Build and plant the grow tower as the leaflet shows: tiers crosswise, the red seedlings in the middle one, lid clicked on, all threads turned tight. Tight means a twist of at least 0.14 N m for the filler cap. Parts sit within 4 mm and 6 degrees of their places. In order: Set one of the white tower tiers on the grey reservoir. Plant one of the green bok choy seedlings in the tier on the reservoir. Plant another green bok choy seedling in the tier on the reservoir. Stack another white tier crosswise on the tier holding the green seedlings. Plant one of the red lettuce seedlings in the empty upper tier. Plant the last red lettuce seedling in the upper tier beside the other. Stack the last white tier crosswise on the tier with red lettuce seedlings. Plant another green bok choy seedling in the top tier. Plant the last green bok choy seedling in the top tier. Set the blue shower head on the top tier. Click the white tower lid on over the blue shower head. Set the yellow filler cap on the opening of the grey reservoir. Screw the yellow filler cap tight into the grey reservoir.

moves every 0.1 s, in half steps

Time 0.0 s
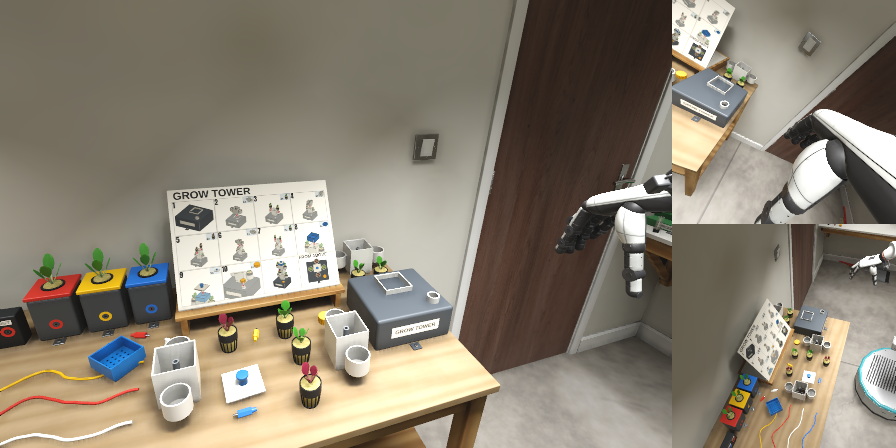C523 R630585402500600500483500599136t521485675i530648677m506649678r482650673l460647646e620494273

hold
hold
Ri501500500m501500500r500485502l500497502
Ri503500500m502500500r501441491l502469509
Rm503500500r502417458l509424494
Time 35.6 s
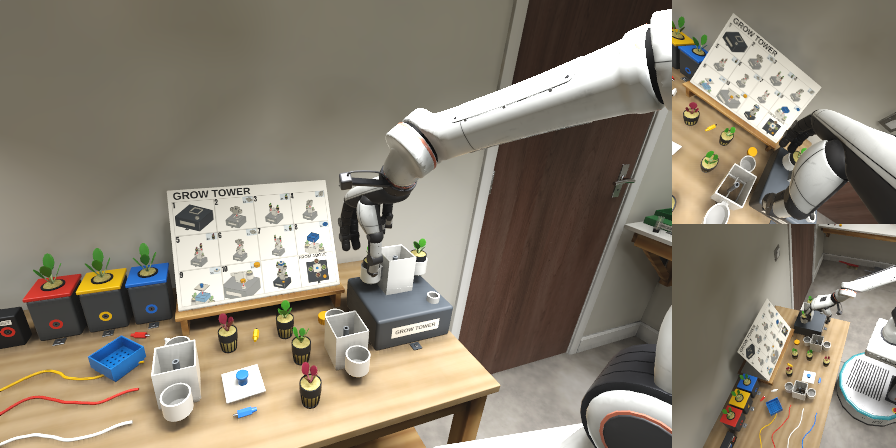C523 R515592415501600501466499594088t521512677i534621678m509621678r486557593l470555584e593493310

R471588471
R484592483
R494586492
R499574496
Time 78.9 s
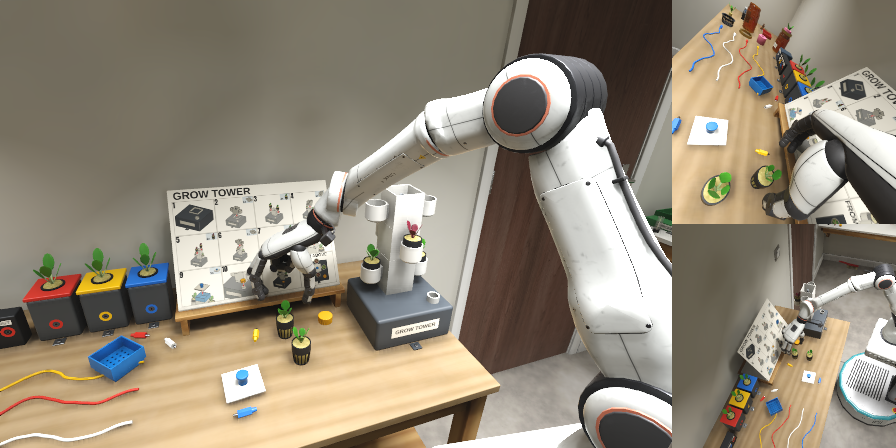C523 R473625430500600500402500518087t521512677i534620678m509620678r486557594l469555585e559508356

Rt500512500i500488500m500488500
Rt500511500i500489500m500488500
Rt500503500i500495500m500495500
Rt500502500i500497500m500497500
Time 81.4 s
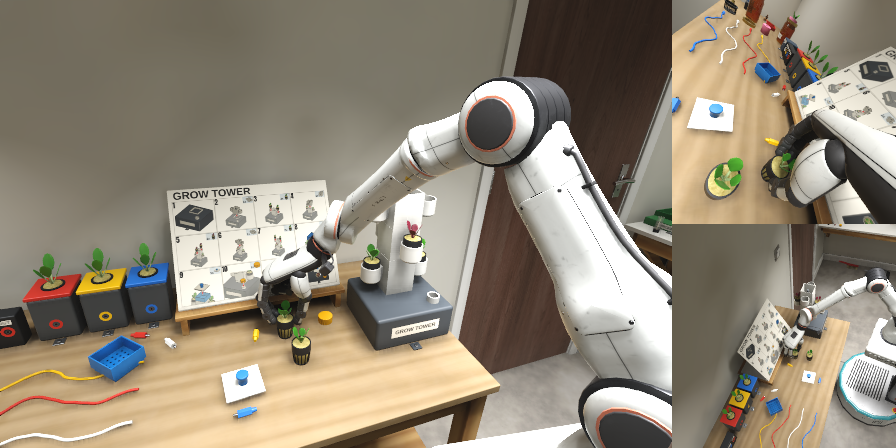C523 R474641430501600500402501518038t521537678i534597678m509595678r486557594l470555585e555513363

Rt501507498i499499499m500499499r500500497l500500497
Rt501508498m500498499r500500496l501500496
R502494499t501508498i500496500m500496499r500500496
R503476497r500500496l501501496
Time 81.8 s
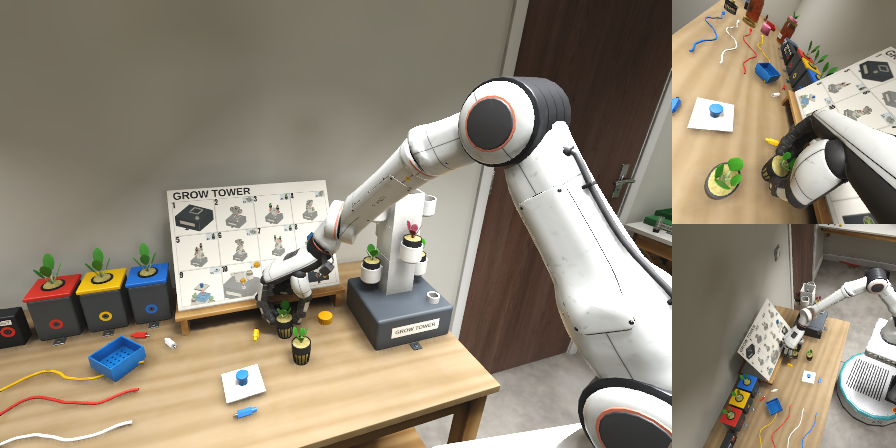C523 R474641430501600500402501518037t522539676i534598678m509595678r486557590l471556581e555513362

R501454496i500495499r500500496
R501428498r499500496l500501497
R502412499500504500500r499501496l500501497
R502398499500510500500
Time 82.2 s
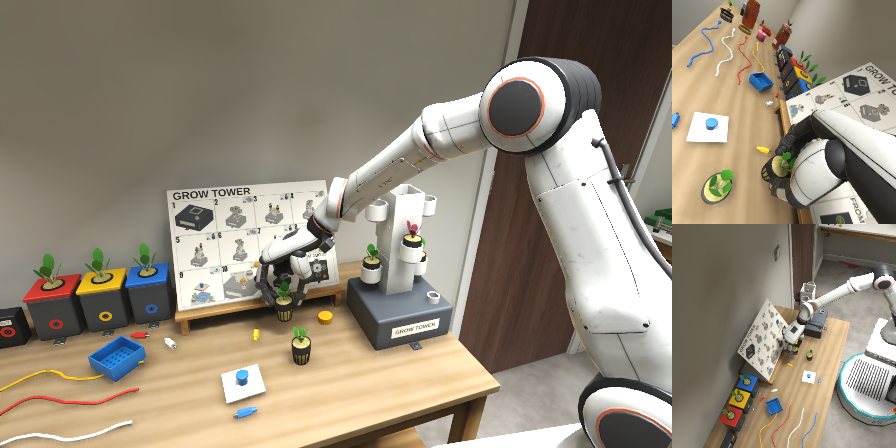C523 R474625430500600500402500520037t521538676i534597678m509595678r486557584l470557576e558508357

R502392499500514500500r500501496l500501497
R501390498500516500500
R501388498500518500500r500501497l500501498
R503388497498520499500
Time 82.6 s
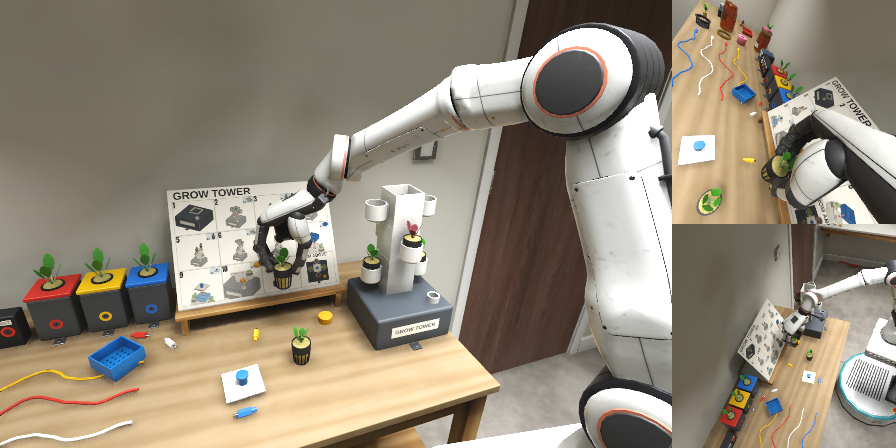C523 R474602430500600501405500533037t521538676i534597678m509595678r486558581l469559573e565502347

R505390497498520499500r500502499l500501499
R510390501500522500500
R518390503501522498500r499502499
R531394509501522498500
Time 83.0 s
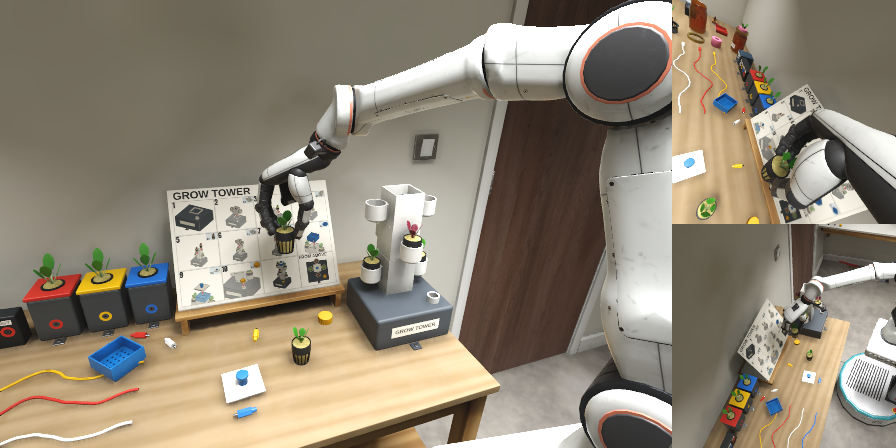C523 R476579430500600500412500548037t521538676i534597678m509595678r486560580l469559573e570498339

R544400513500522500500
R561414520500524500500
R574422526500524500500
R583434528500524500500
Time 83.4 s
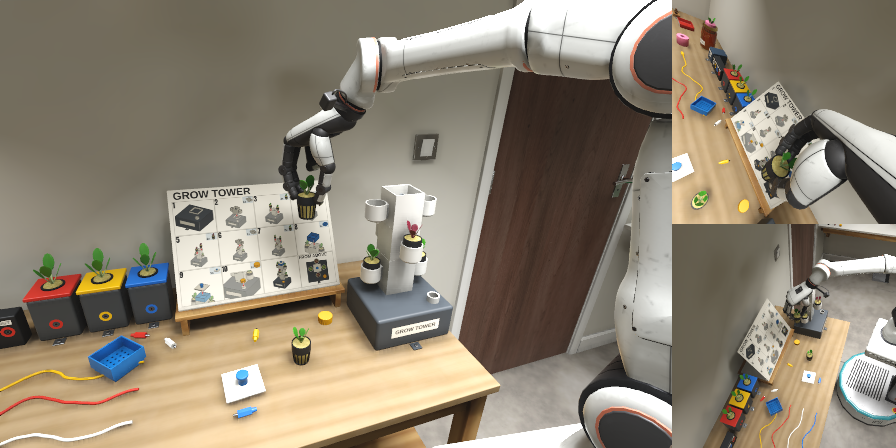C523 R489561435499600501422499563037t521538676i534597678m509595678r485560580l469559573e576495333

R590446528499524498500
R595454532499524498500
R595458532501522498500
R597460532501522498500
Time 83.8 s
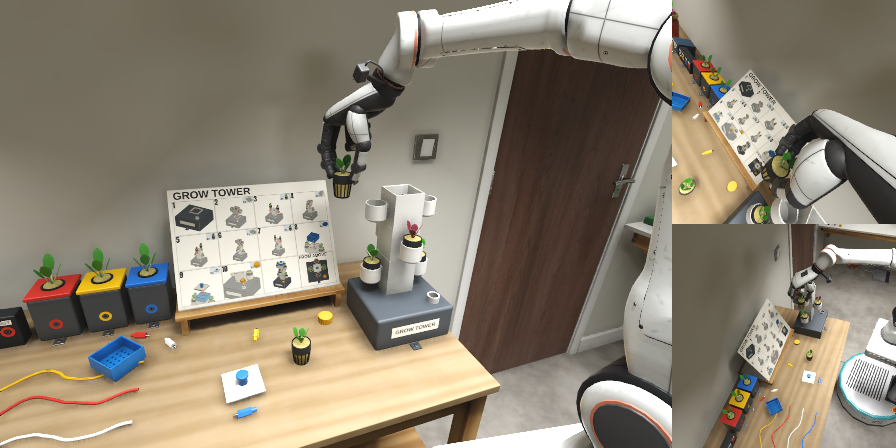C523 R509551442499600500435499576037t521538676i534597678m509595678r485560580l469559573e582494328

R597458532501522498500
R598458535501522498500
R597460532501522498500
R599462533499522498500
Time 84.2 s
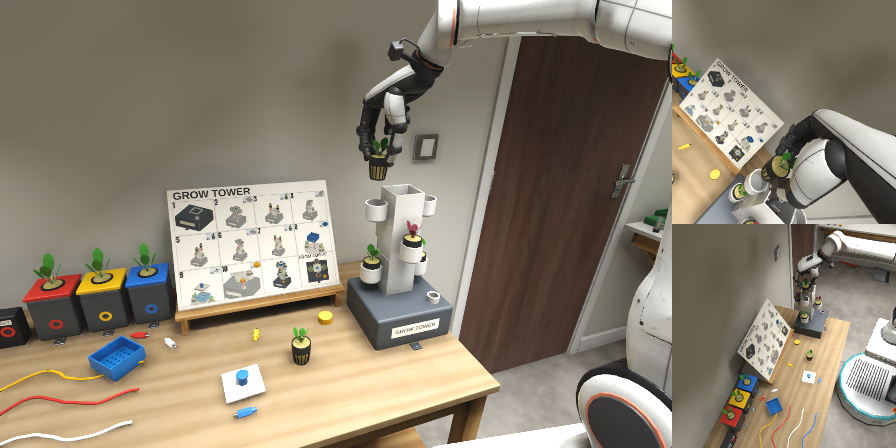C523 R529543449499600500448499586037t521538676i534597678m509595678r485560580l469559573e584493326

R599462533499522498500
R600470535501520498500
R598482535501518498500
R590512533501516498500
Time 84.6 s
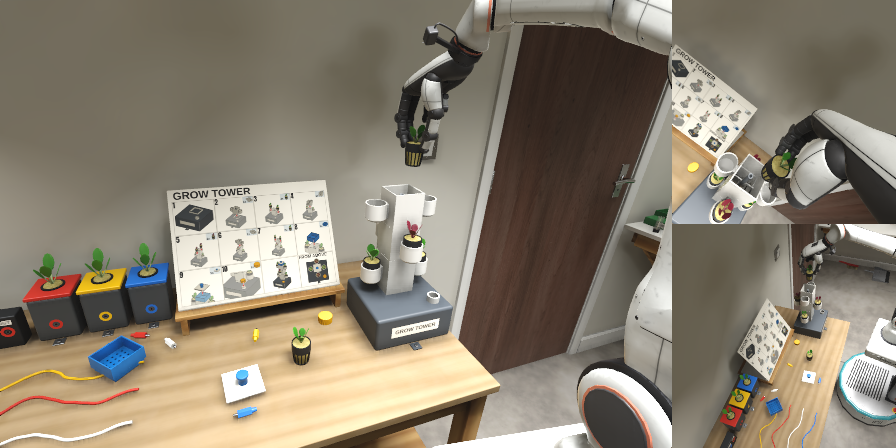C523 R550537457499600500462499592037t521538676i534597678m509595678r485560580l469559573e586493327

R576542526501514498500
R549562516501510498500
R523568507
R506562500
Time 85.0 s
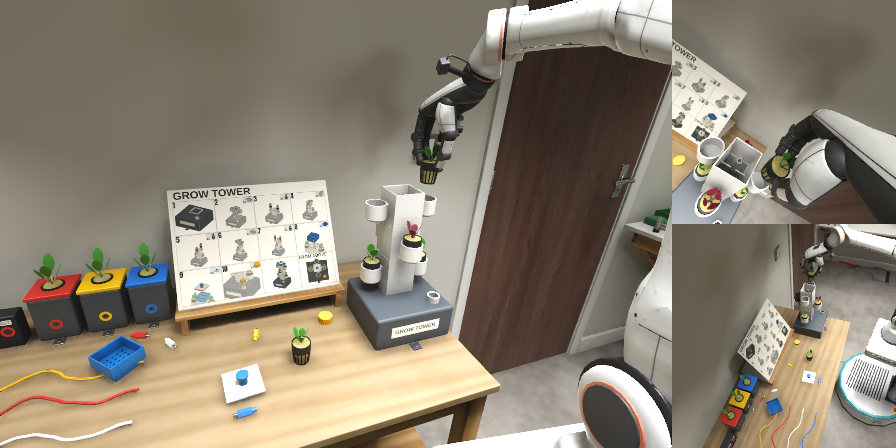C523 R559550460499600500467500595037t521538676i534597678m509595678r485560580l469559573e587493327

R501546498501500498500
R499524498
hold
hold
hold
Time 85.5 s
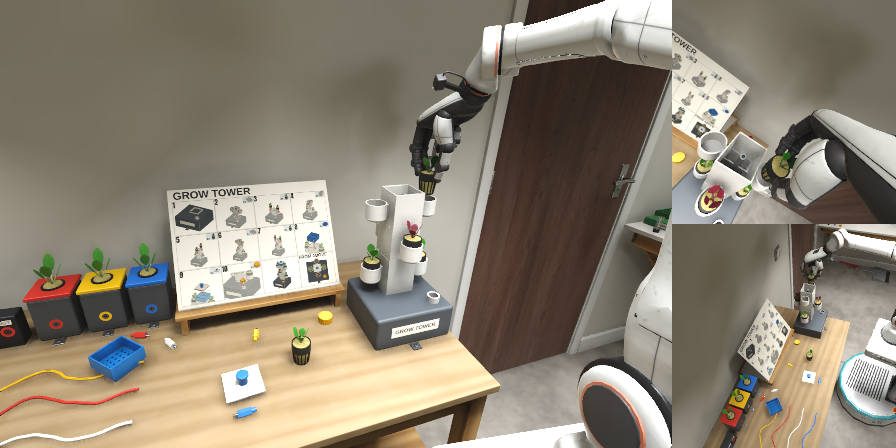C523 R559555460500600500467500595037t521538676i534597678m509595678r485560580l469559573e587493327

R504516499
R506536500
R504546499
R502542499
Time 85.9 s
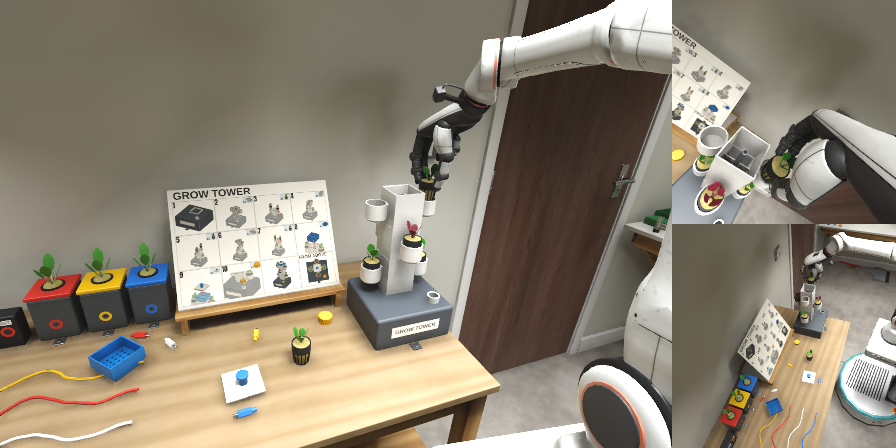C523 R560562460500600500467500595037t521538676i534597678m509595678r485560580l469559573e587493327

R501534496
R501526496
R501512498
hold
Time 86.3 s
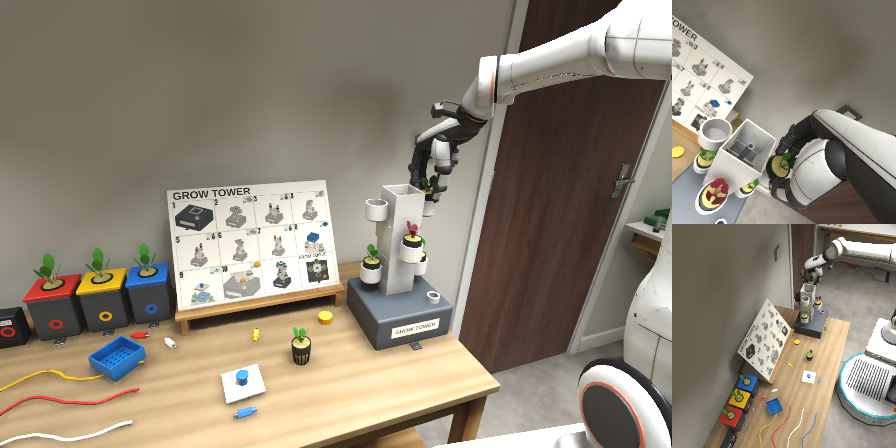C523 R560568460500600500467500595036t521538676i534597678m509595678r485560580l469559573e587493328

hold
Rt501505499i499497499m500498499
R501496498t500502500i500499500m500499500
R501494498t500499500i500501500m500501500
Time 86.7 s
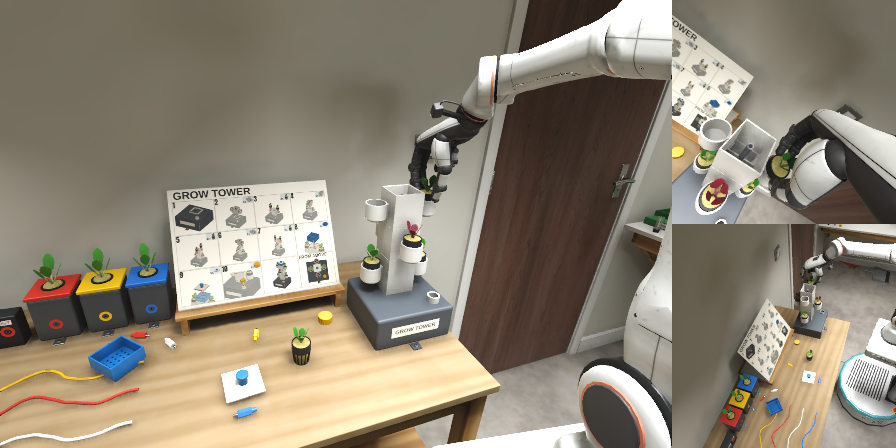C523 R560567460500600500467500595038t521537677i534598678m509595678r485560580l469559573e587493328

R501492498t500499500i500501500m500501500
R502492499t500498500i500502500m500502500
R502488499t500498500i500503500m500503500
R502472499t500495500i500506500m500507500r500499502l500499502
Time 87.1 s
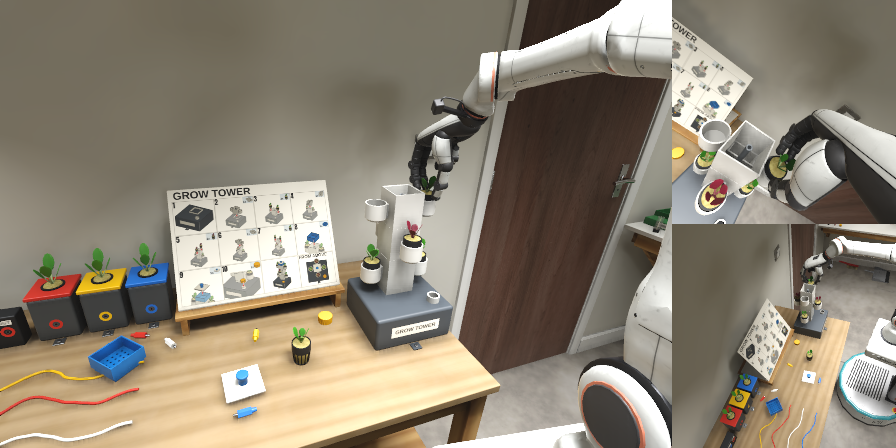C523 R560565460500600500467500595043t521535677i534601678m509598678r485560580l469559573e587493327

R499450498t500492500i500506500m500508500r501496504l500500504
R493424496m500506500r500498508l501497507
R479408492r500499506l501499504
R453420484500502500500r500500504l501497505
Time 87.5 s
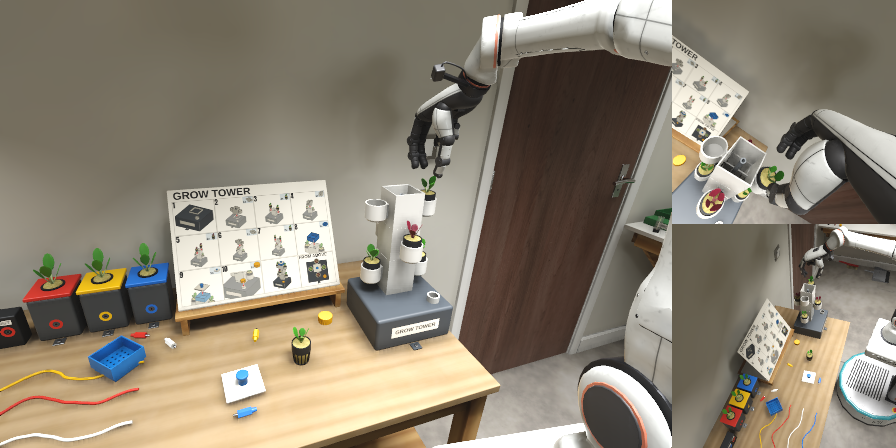C523 R556549459500600501468499595057t521528677i534606678m509605678r486557588l469557579e587493327

R424446476500504500500r500500503l501498504
R405484470500504500500r500500503l501498504
R401516469r500500503l501500503
R402534465500502500500r500500503
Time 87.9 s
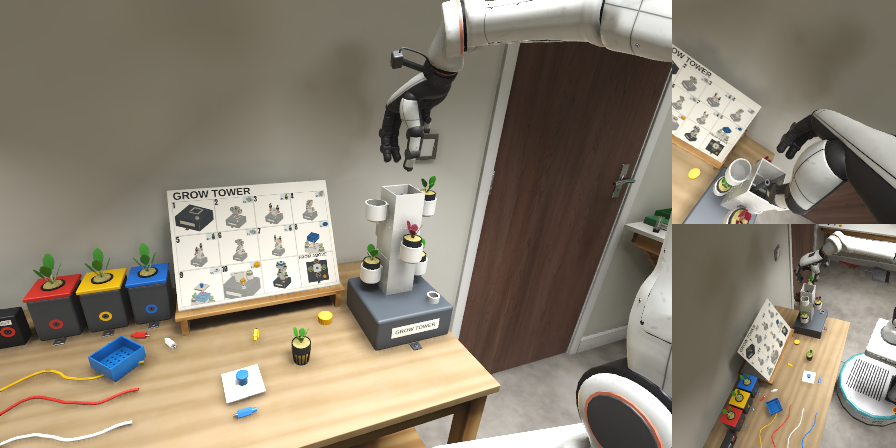C523 R536548453500600500470500595057t521527677i534606678m509606678r486557592l470555584e585493325

R405538460500504500500
R412536453499504502500
R414538446499504502500r500500501
R420538439499504502500
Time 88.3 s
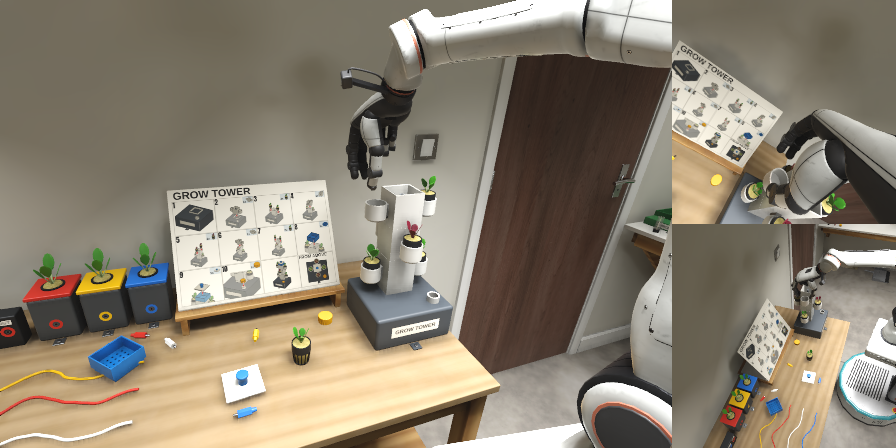C523 R517556443501600500474500596057t521527677i534606678m509606678r486557594l470555585e584493324

R422538431
R428536427499502502500
R433536424499504502500
R437540423498504501500
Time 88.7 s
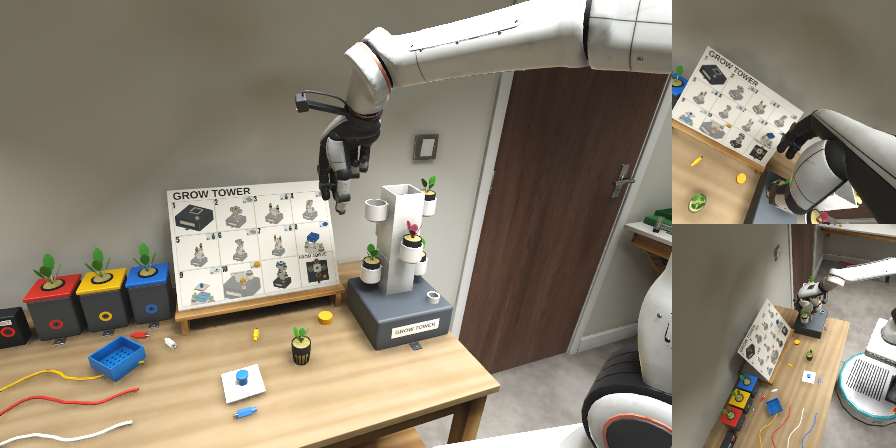C523 R501564427500600501476499597057t521527677i534606678m509606678r486557594l470555585e584493320

R441548422498504501500
R446560428498504501500
R453572438
R464586452498502501500
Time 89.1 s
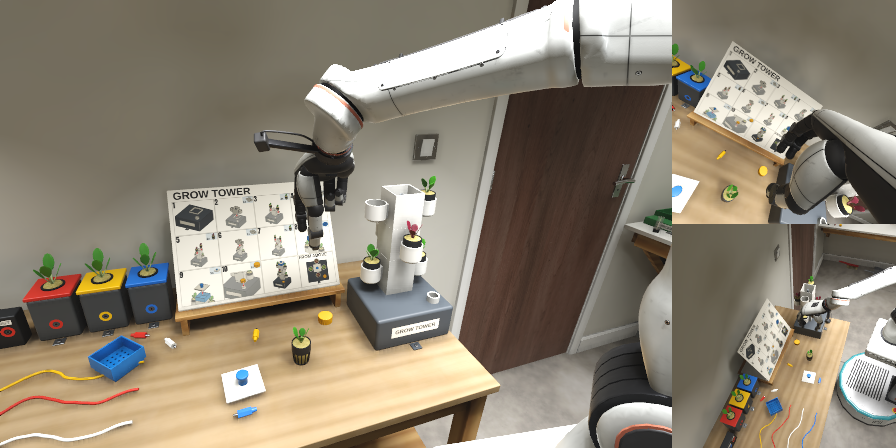C523 R489579413500600501479500598057t521527677i534606678m509606678r486557594l470555585e583493320

R473598463499504502500
R484602477499504502500
R491604487
R497604495499502502500
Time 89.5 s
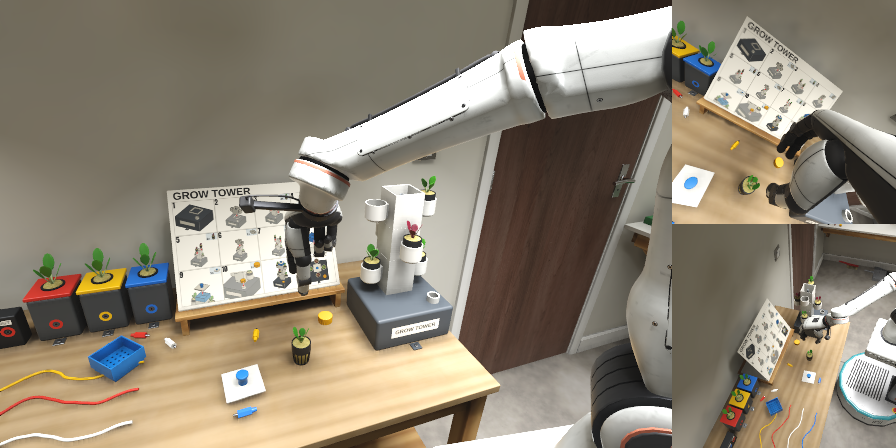C523 R485601408500600500481500598057t521527677i534606678m509606678r486557594l470555585e576494324

R502602501500504500500
R504590501
R502576501
R502560501
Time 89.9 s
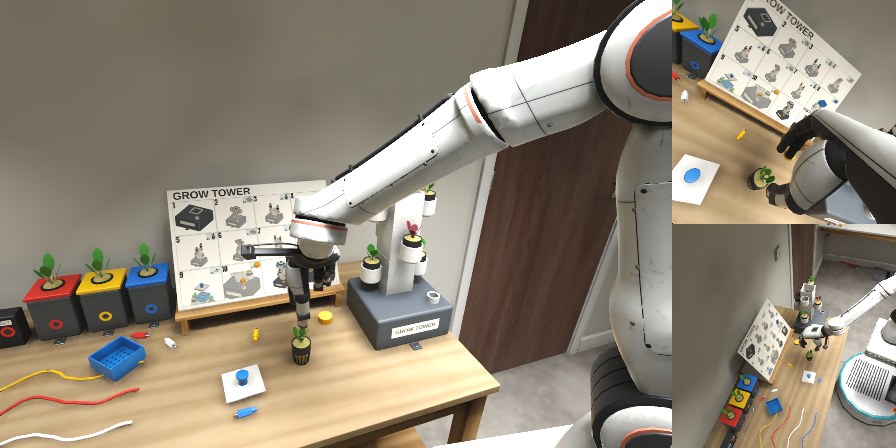C523 R485620408501600500483500599057t521527677i534606678m509606678r486557594l470555585e568496329

R504546501
R504522501
R502506499
R502498499
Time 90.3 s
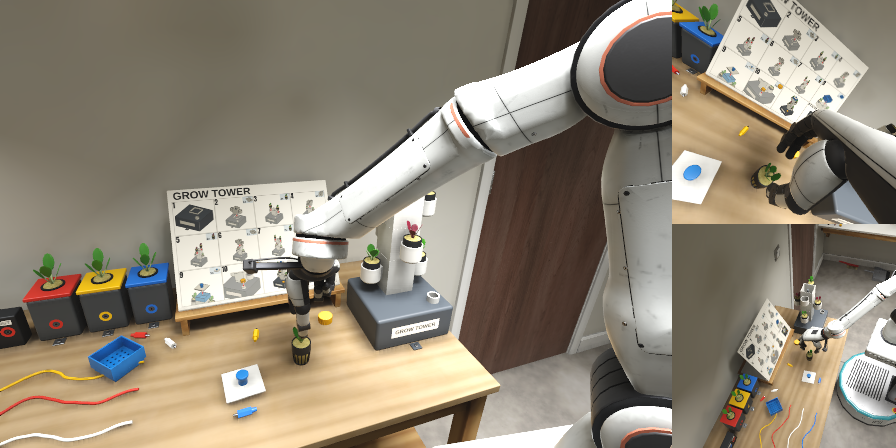C523 R486625408501600500483500599057t521527677i534606678m509606678r486557594l470555585e564497331

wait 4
R502498501
hold
hold
hold
R502524499
R502550499
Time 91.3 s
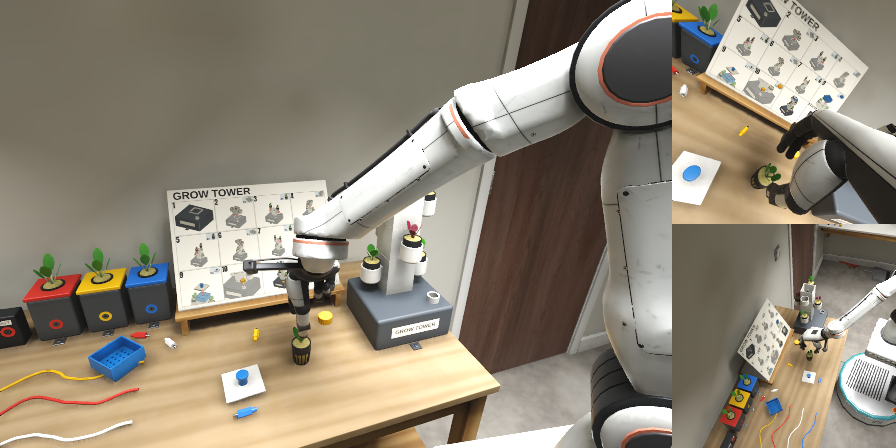C523 R486627408501600500483500599057t521527677i534606678m509606678r486557594l470555585e564498332

R503562497
R502554499499500502500
R502544499
R502534499
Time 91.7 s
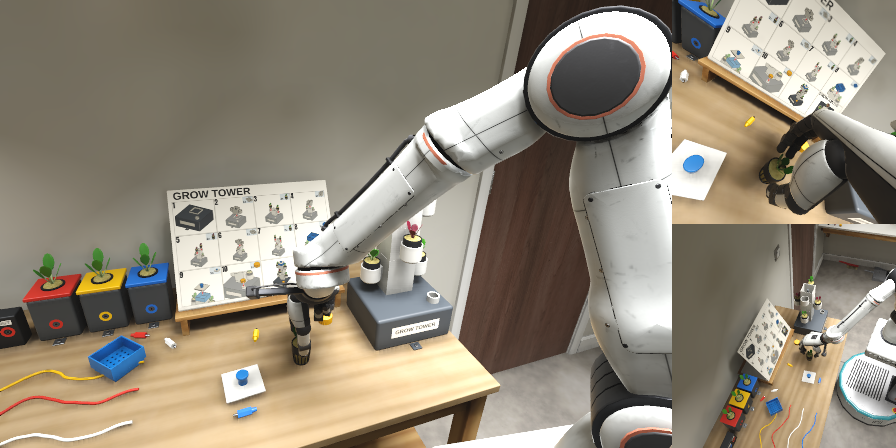C523 R486639408500600499483501599057t521527677i534606678m509606678r486557594l470555585e557501337

R502516499
hold
hold
hold
Rt500503500i500497500m500497500
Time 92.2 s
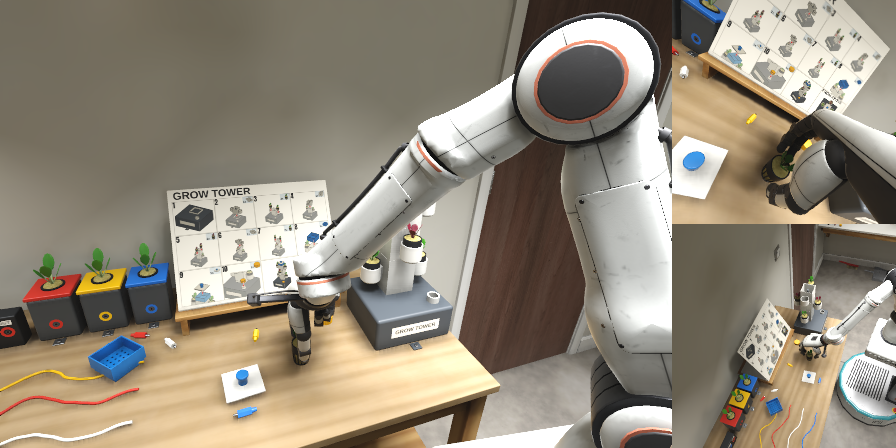C523 R486641408500600500483500599057t521527677i534606678m509606678r486557594l470555585e556501337

Rt500509500i500492500m500492500
Rt500512500i500488500m500488500
Rt500511500i500489500m500489500
Rt500503499i499498499m500498499r500500499l500500499
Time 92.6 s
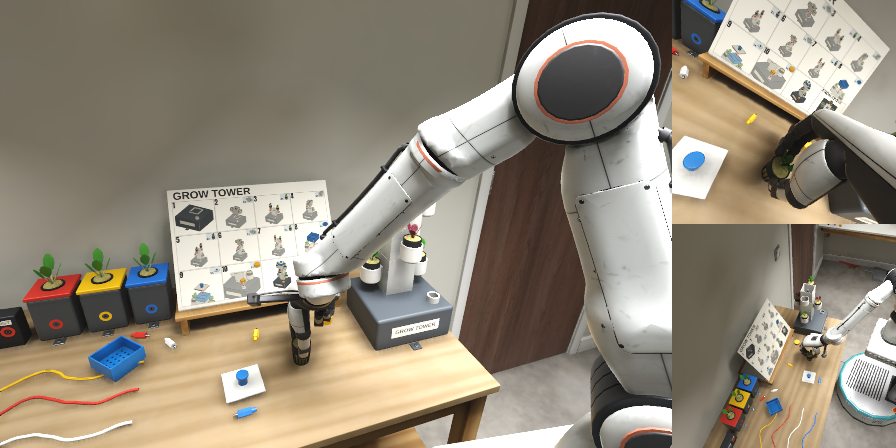C523 R486641408500600500483500599037t521536677i534595678m509595678r486557594l470555585e556501337

Rt501506498i499499499m500499499r500500496l500500496
R502496501t501507498r500500496l501501496
R507480506t500507498i500496499m500497499r500500496l501501496
R511458514500498500500t500506499r500500496l501501496
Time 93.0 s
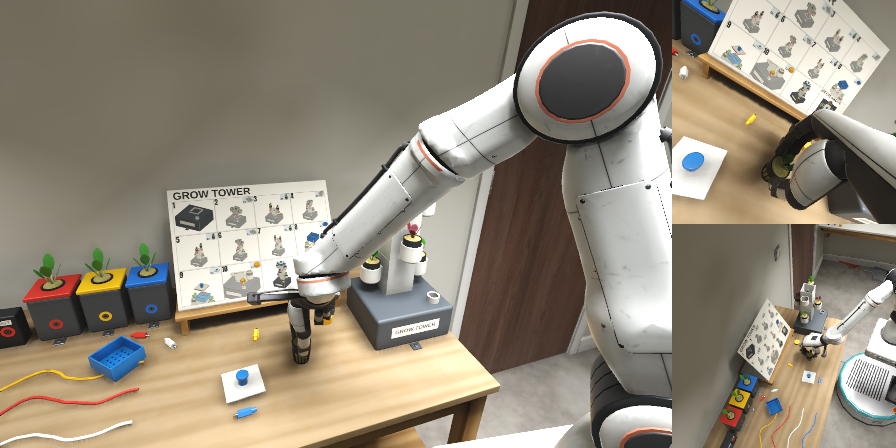C523 R486640409500600500483500599037t522538676i534597678m509596678r486557589l470556580e557501337

R517434522r500500496
R519416528500498500500r500501496l500501497
R522404533500496500500r500501496l500501497
R522400533500494500500
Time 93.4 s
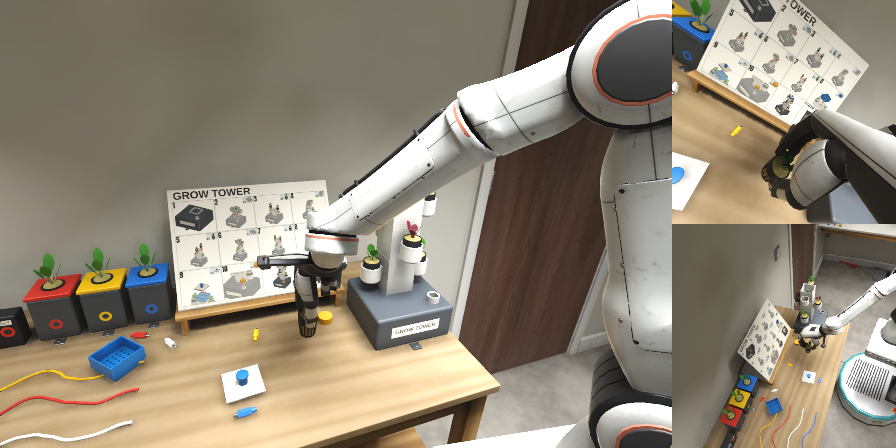C523 R490624415500600500481500598037t521537676i534596678m509595678r486558584l470557576e567497332

R523396534r499501497l500501497
R525398534500496500500
R523398536501494498500r499502498l500501498
R523398536501494498500
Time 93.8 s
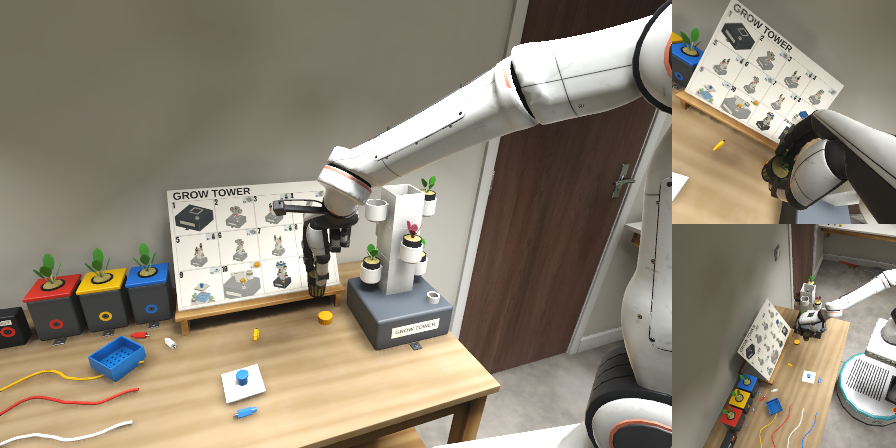C523 R494602422500600500477500597037t521537676i534596678m509595678r486559581l469559573e576494327

R523398534500494500500
R525398534500494500500r500502499
R525398534501494498500
R525398536
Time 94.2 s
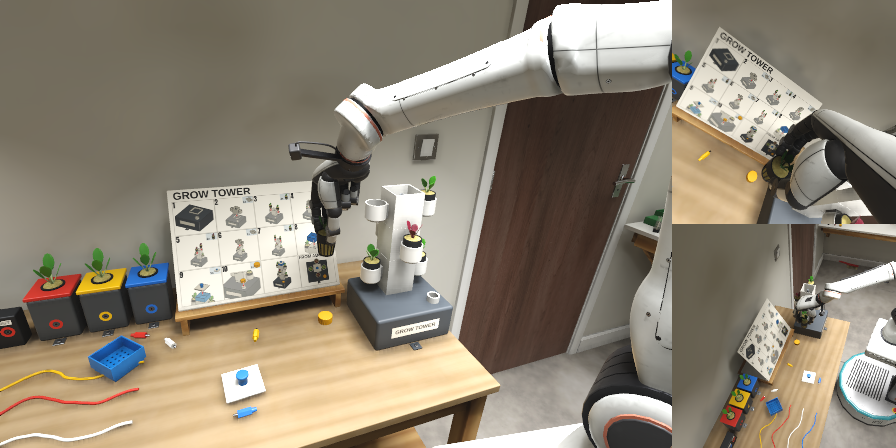C523 R499580430500600500473500596037t521537676i534596678m509595678r486561580l469559572e581493324

R527400535500496500500
R531400536500494500500
R539406538
R548414541500496500500
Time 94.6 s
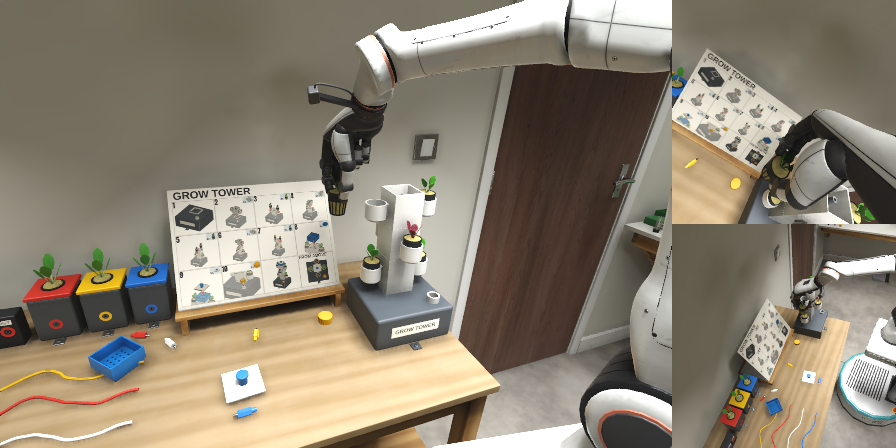C523 R505559438500600500470500595037t521537676i534596678m509595678r486561580l469559572e582493325

R565436540500496500500
R579460538
R578490531500498500500
R572510525
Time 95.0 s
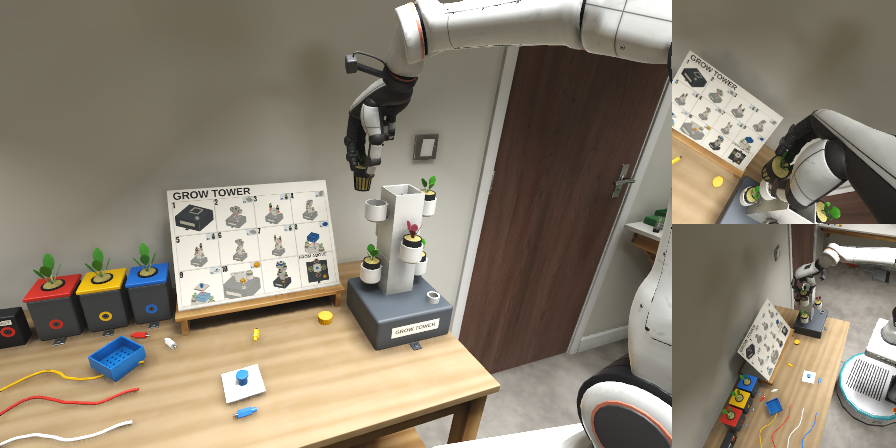C523 R520550446499600499467500595037t521537676i534596678m509595678r486561580l469559572e583493325

R550526515
R529528508
R512520501
hold
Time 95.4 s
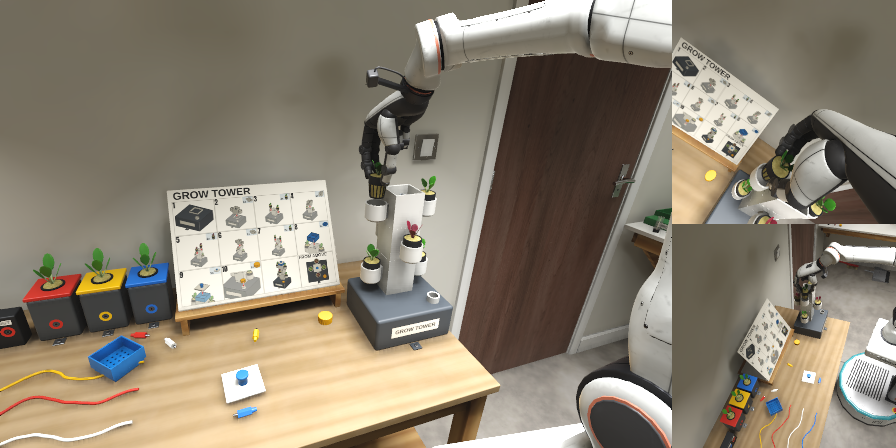C523 R527555449499600499467501594037t521537676i534596678m509595678r486561580l469559572e584493325

hold
hold
R502518501
R502536501
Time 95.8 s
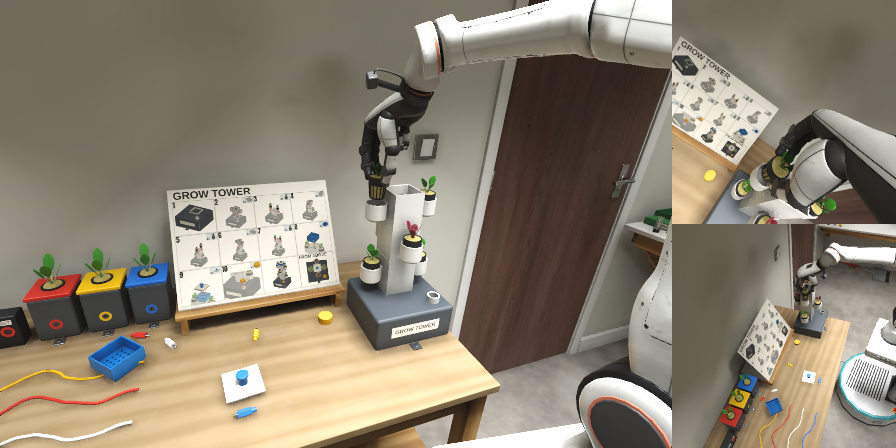C523 R527556449500600500467500594037t521537676i534596678m509595678r486561580l469559572e584493324

R502546501
R502542499
R502536499
R502526499
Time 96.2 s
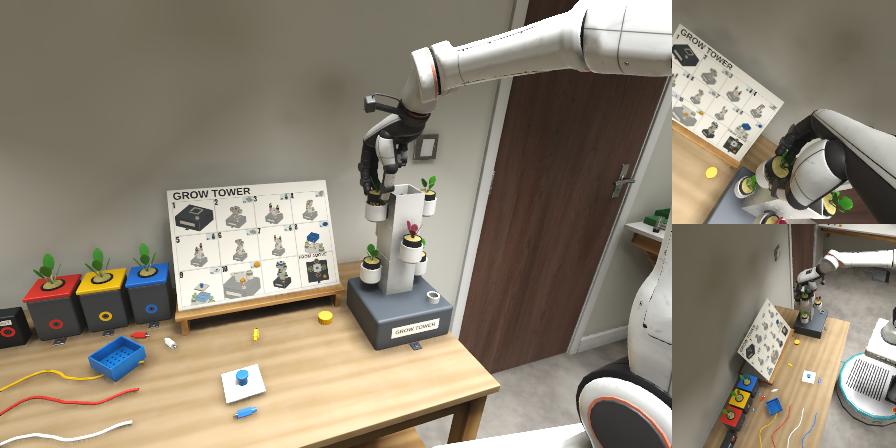C523 R527566449500600499467501595037t521537676i534596678m509595678r486561580l469559572e584493325

R502512499
R502502499
hold
hold
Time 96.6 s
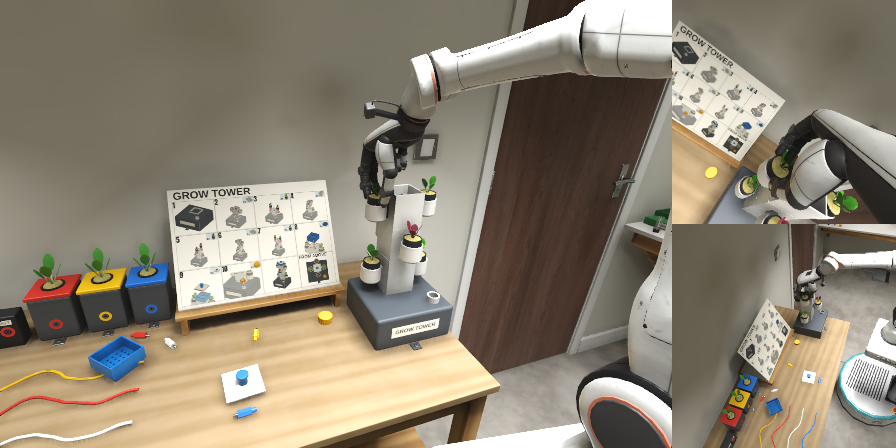C523 R527568449500600500467500595037t521537676i534596678m509595677r486561580l469559572e584493325

Ri499497500
R502498499t500503500i500499500m500499500
R502496499t500499500i500500499m500501500
R502496499i500501500
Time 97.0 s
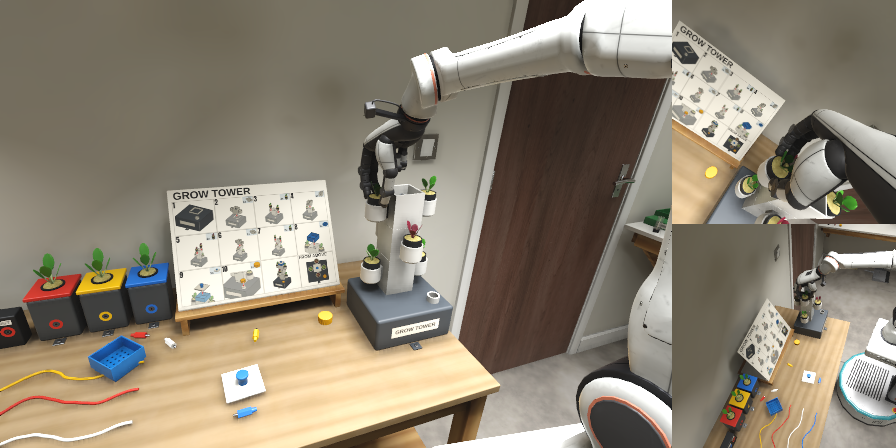C523 R527567449500600500467500595039t521536677i534597677m509596677r486561580l469559572e584493325

R502494499t500499500i500502500m500502500
R501490498t500498500i500503500m500502500
R501486498t500497500i500503500m500503500
R497470497t500491500i500509500m500509500r500498505l501497503
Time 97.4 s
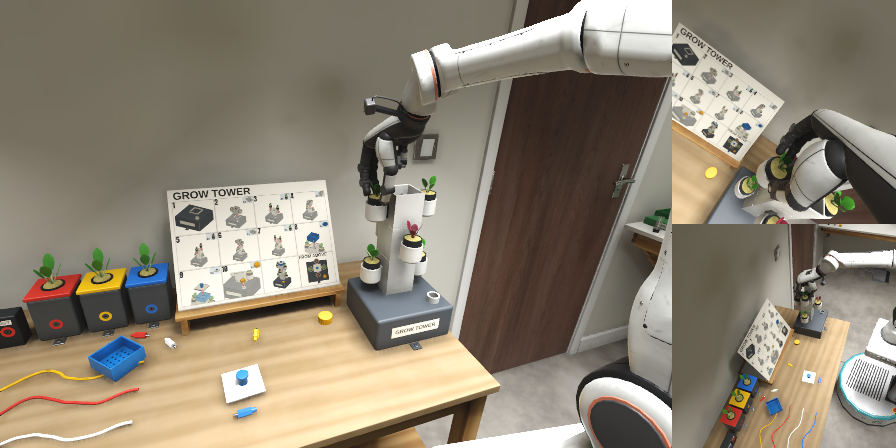C523 R527565449500600499467500595045t521533677i534600678m509599677r486561580l469559572e584493325

R488456492t500486500i500514500m500514500l501497508
R455454483502498501500t500483500i500517500m500517500r500496506
R422466473500494500500t500485500i500513500m500514500r500498507l500499503
R403490468501492498500r500499506l500500502
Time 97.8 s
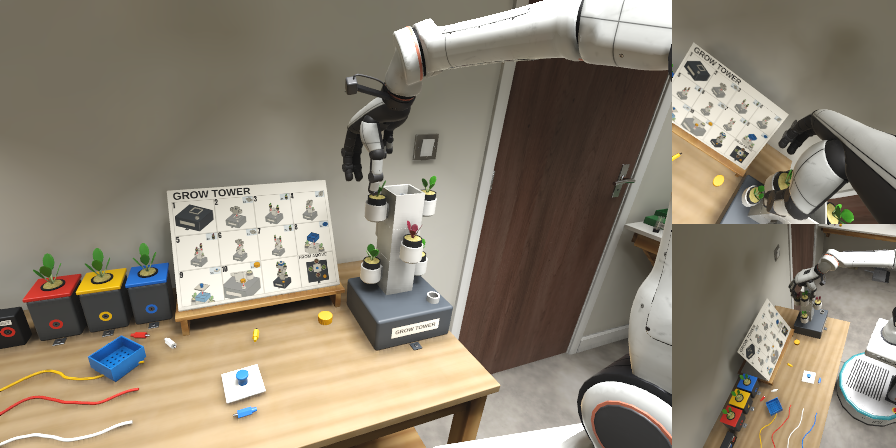C523 R515557445500600500465500594084t521514677i534619678m509619678r486557589l469555580e583493325

R400516465500488500500m500504500r500501505l501500502
R402536465499486502500i499501500r500500503l501501504
R404546466499486502500r500500502l501500503
R410552467499486502500
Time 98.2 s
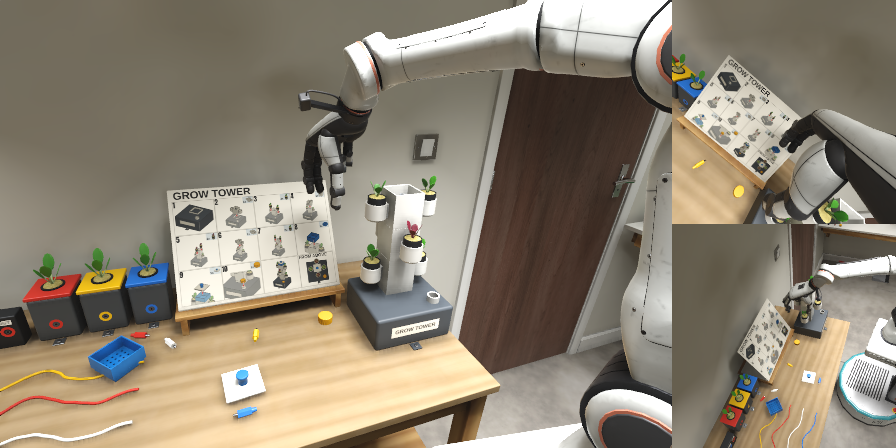C523 R493565438501600500456500590088t521511677i533621678m509621678r486557593l470556584e578494329

R410556467499484502500
R411558468499484502500l500500501
R411560468499484502500
R413560468501484504500
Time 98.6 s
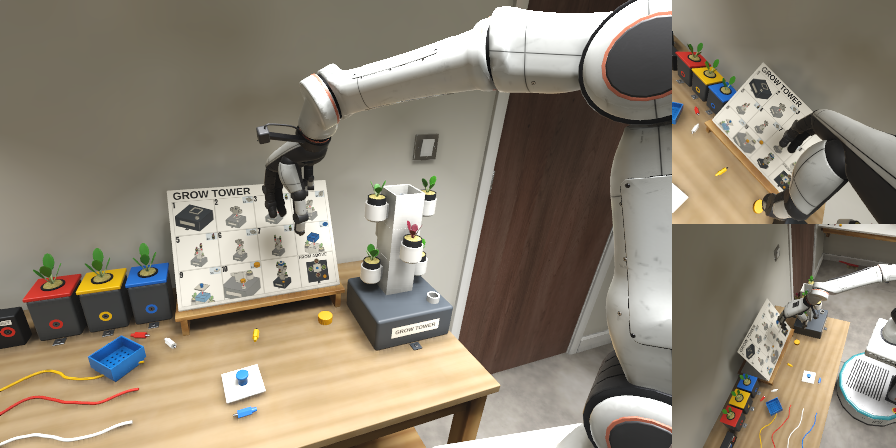C523 R474578431502600500446501584088t521511677i533621678m509621678r486557594l470556585e570496334

R411560468501484504500
R415558469499482502500
R413558468499482502500
R413558468501484504500
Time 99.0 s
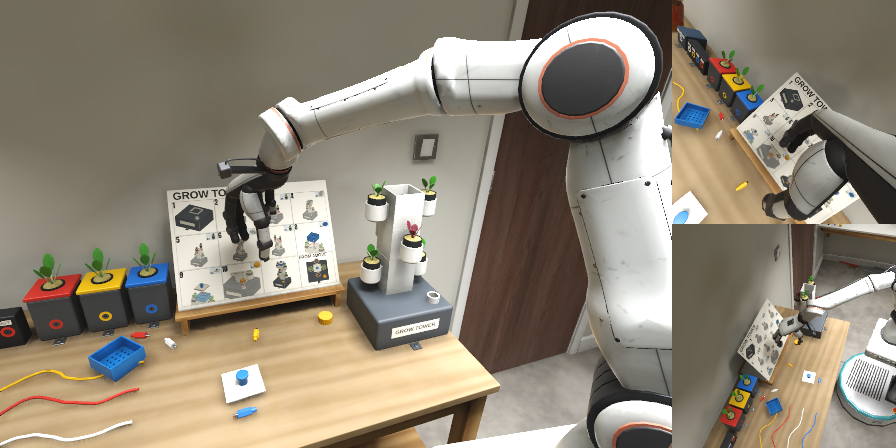C523 R454591425502600500435501576088t521511677i533621678m509621678r486557594l470556585e559501340

R412560466501482504500
R413558468501482504500
R413558468499484502500
R413558468499484502500
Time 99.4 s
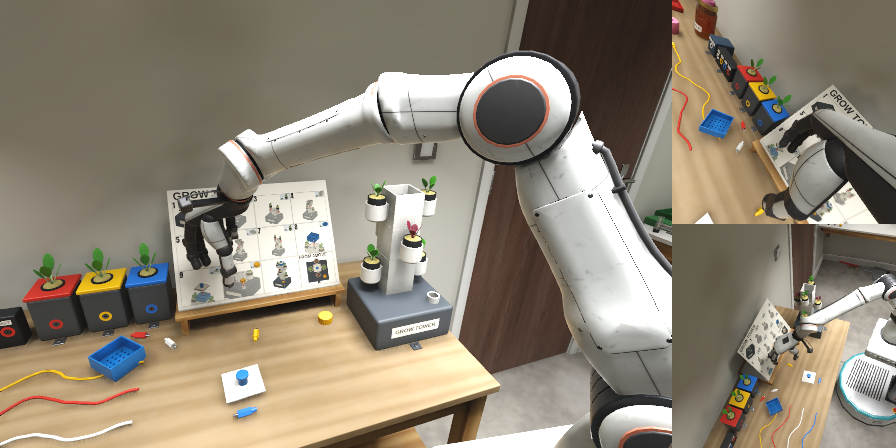C523 R435604418502600500426501567088t521511677i533621678m509621678r486557594l470556585e547508344

R411560468501484504500
R415558471501484504500
R413558470501484504500
R413558470501484504500
